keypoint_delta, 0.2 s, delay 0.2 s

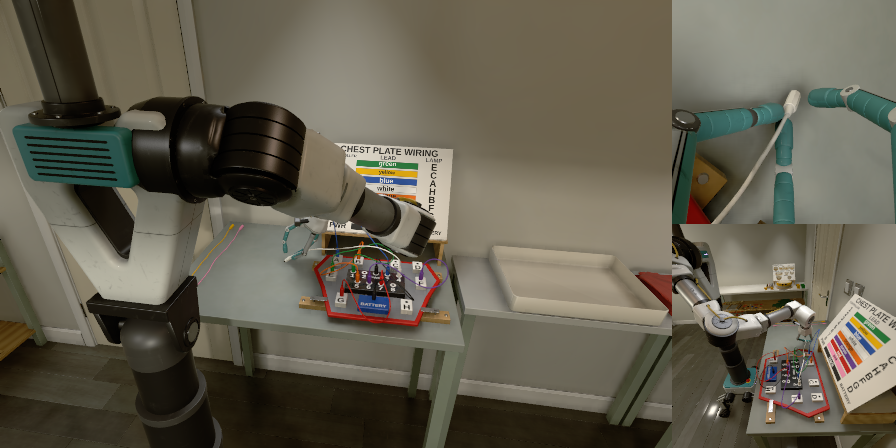R -131 662 1050, -47 87 16, -13 -25 96, 16, tips 0 -7 199, 26 15 201, -6 4 200. Base. Camera 1549, 1 46 89, 100 -2 0

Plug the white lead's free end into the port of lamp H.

R500500500499498506501502494t500500500i492495500m500500500
